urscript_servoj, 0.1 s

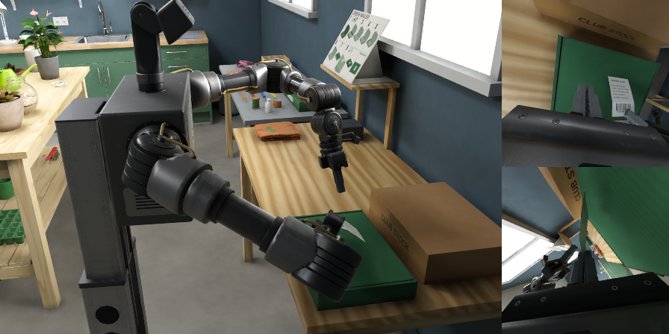R joints 69 32 -120 107 28 -12 -6, 515 9 964, 43 88 -21, -40 -2 -91, 0. L joints 91 32 -96 101 -67 -6 -19, 571 161 993, 20 -23 -95, 3 -97 24, 3. Torso joints 801. Base. Camera 194 -1120 1658, 7 91 -41, 100 -9 -2
servoj([1.2016, 0.5604, -2.0888, 1.8709, 0.4854, -0.2070, -0.1128]) # right
rq_move(254) # right
servoj([1.5903, 0.5558, -1.6804, 1.7542, -1.1751, -0.1061, -0.3307]) # left
rq_move(248) # left
set_torso([0.801])
set_base([0.000, 0.000, 0.0000])

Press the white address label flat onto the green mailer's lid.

servoj([1.1920, 0.5560, -2.0872, 1.8431, 0.4780, -0.1873, -0.0954]) # right
rq_move(255) # right
servoj([1.5674, 0.5075, -1.6779, 1.6854, -1.1631, -0.0758, -0.3473]) # left
rq_move(240) # left
set_base([0.000, 0.000, -0.0006])
